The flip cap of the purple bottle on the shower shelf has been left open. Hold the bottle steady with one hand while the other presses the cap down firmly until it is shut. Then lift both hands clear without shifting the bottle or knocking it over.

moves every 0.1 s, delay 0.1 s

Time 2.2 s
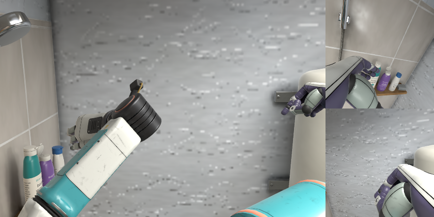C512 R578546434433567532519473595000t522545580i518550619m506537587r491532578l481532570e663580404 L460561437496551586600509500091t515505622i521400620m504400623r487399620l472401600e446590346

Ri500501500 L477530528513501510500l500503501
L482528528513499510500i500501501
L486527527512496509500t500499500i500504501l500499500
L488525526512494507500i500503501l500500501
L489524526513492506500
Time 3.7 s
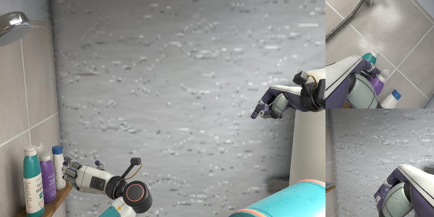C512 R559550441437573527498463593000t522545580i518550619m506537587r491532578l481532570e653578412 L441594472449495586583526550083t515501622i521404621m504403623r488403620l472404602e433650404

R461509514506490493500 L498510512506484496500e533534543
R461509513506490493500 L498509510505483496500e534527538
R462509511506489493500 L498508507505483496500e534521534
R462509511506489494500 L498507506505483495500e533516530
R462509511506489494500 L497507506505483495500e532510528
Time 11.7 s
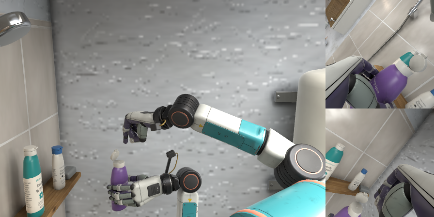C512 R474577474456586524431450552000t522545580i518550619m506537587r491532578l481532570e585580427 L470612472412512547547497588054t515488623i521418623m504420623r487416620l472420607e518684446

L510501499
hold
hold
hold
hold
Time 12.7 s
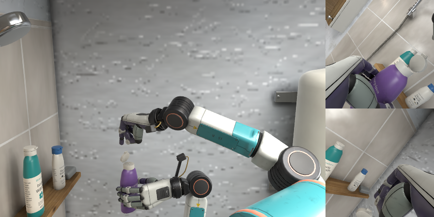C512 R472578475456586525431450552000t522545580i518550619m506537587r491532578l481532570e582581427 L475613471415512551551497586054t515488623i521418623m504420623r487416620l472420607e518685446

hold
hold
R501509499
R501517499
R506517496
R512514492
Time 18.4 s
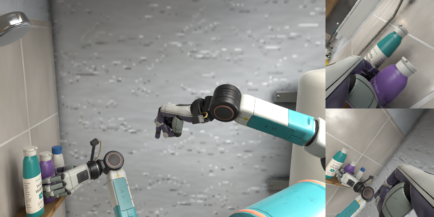C512 R500568460456586525431450552000t522545580i518550619m506537587r491532578l481532570e613571423 L408609480401513509509497600076t515498622i521408622m504408623r487406620l472408603e484662451

L514498498t500499500m500499499
L521496498
L529494497m500502500
L537492496
L542491496e526503506
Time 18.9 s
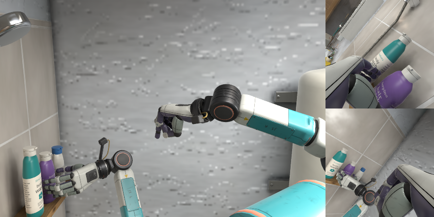C512 R499568460456586525431450552000t522545580i518550619m506537587r491532578l481532570e613571423 L417608479401513509509497600075t515497622i521408622m504407622r487407620l472408603e489664452

L543490496e528501506
L538490496e522500504
L529493497500499501500
L517496498
L506498499
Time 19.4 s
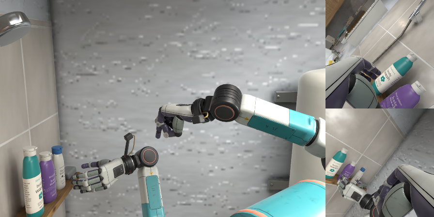C512 R500568460456586525431450552000t522545580i518550619m506537587r491532578l481532570e613571423 L439603477401512509509497600075t515497622i521408622m504408623r487407620l472408603e501665454

L501499499
hold
hold
hold
hold
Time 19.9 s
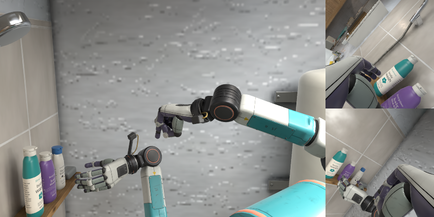C512 R500568460456586525431450552000t522545580i518550619m506537587r491532578l481532570e613571423 L440603477401512509509497600075t515497622i521408622m504408623r487407620l472408603e502665455

hold
hold
hold
hold
hold
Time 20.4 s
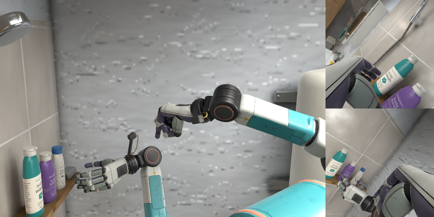C512 R500568460456586525431450552000t522545580i518550619m506537587r491532578l481532570e613571423 L440603477401512509509497600075t515497622i521408622m504408623r487407620l472408603e501665455

done
